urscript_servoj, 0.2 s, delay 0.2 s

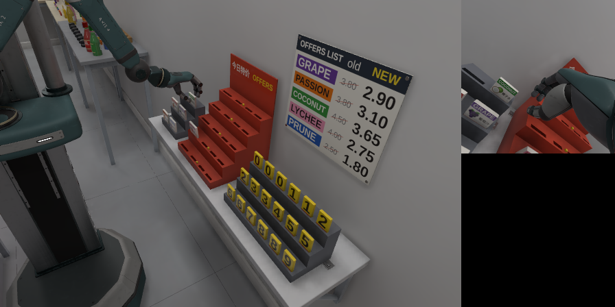R joints -90 33 121 -36 0, 47 598 191, 0 42 -91, 0 91 42, 21, tips 15 29 124, 24 64 125, 6 65 125. Torso joints 665. Base. Camera 994 178 688, -68 43 -60, 52 86 2
servoj([-1.5723, 0.5758, 2.1042, -0.6210, -0.0030])
rq_move(200)
set_thumb([0.015, 0.029, 0.124])
set_index([0.024, 0.064, 0.125])
set_middle([0.006, 0.065, 0.125])
set_torso([0.665])
set_base([0.000, 0.000, 0.0000])

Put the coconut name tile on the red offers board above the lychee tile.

servoj([-1.5675, 0.5773, 2.1031, -0.6213, 0.0002])
set_index([0.024, 0.065, 0.125])
set_base([-0.064, 0.000, 0.0004])
